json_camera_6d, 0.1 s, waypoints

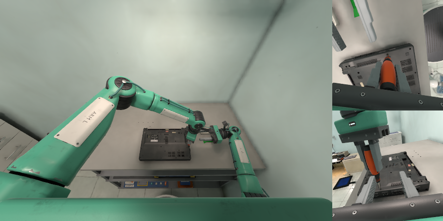R 227 164 733, -99 9 8, -1 -72 69, 50. L 154 191 704, 0 69 72, -42 65 -63, 26. Base. Head 0 46. Camera 760, 0 -69 -72
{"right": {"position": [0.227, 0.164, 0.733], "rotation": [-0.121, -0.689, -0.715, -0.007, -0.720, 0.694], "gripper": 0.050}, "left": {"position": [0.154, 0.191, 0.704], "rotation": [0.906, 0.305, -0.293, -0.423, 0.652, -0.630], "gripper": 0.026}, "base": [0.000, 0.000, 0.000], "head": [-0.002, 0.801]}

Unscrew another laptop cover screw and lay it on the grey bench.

{"right": {"position": [0.226, 0.164, 0.734], "rotation": [-0.122, -0.689, -0.715, -0.007, -0.719, 0.695], "gripper": 0.050}, "left": {"position": [0.153, 0.195, 0.709], "rotation": [0.943, 0.242, -0.229, -0.333, 0.678, -0.655], "gripper": 0.000}, "base": [0.000, 0.000, 0.000], "head": [0.009, 0.800]}
